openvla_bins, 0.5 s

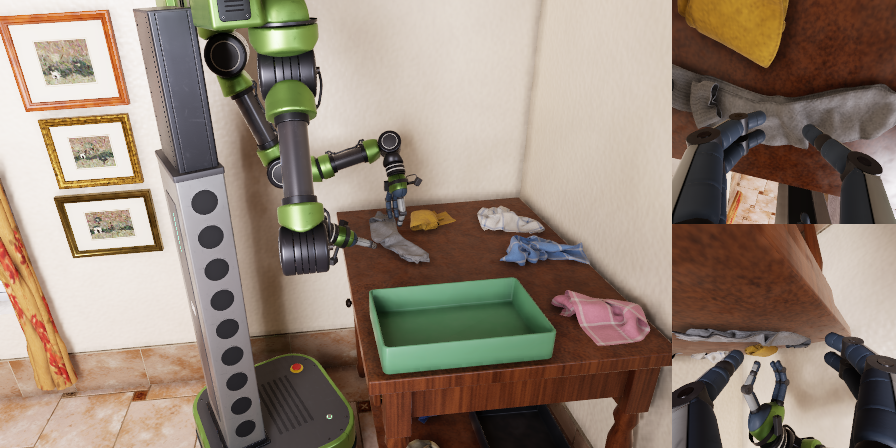R 63 55 1529, 43 17 89, -87 -17 46, 89, tips 0 -54 146, 12 52 147, -12 53 147. L 196 -21 1635, 5 88 48, 24 45 -86, 40, tips 0 29 146, 12 -28 147, -12 -28 147. Base. Camera 1542, -5 -90 -43

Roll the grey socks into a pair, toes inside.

128 128 128 128 128 128 182 128 128 128 128 128 128 128 128 128 146 158 74 123 109 118 81 128 128 128 128 128 128 128 128 128 128 128 128
